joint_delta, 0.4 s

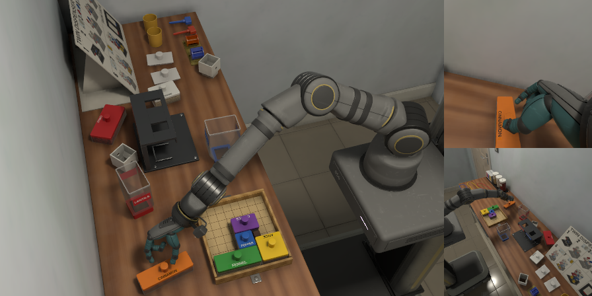R joints 21 58 39 75 115 -18 -105, 688 78 932, 16 43 -89, 94 -35 0, 23, tips 13 15 105, 13 64 106, 5 37 62. Torso joints 586. Base. Camera 696 618 1962, -18 -62 -77, -96 28 -1

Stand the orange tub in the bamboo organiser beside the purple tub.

R471523453495466537551487t500509500i500490500m500500500 B500500500
